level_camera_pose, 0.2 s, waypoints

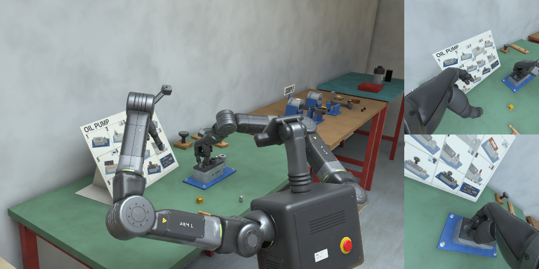R 31 634 1465, 1 100 -1, -66 1 75, 0, tips 12 38 124, 16 57 124, 6 44 69, -10 40 61, -21 39 55. L -135 454 1200, 38 87 33, 66 -1 -75, 70, tips 15 -4 125, 24 -89 126, 6 -89 126, -10 -40 66, -22 -39 60. Base. Camera 714, 2 33 94, 100 -5 0
R508658616501600499434501575000t500500500i500500500m500500500r500500500l500500500 L466614550538587533566499425070t500500500i500500500m500500500r500500500l500500500 B500500500

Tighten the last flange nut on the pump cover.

R507658616501600499476502597000t506511497i501492497m500500497r500501497l500500499 L466614550538586533566500425070t500501500l501499500
